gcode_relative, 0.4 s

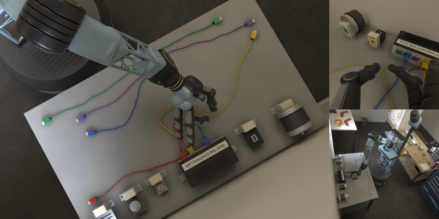R 856 173 73, 77 9 -63, 13 -99 2, 20, tips 0 -23 176, 30 121 160, 0 21 178, -30 125 156. Base. Camera 820 -11 1486, -6 6 -100, 72 70 0

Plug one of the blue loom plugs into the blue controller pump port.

G91 G1 X-9.2 Y43.0 Z0.7 A-0.8 B2.3 C16.5 S20.8
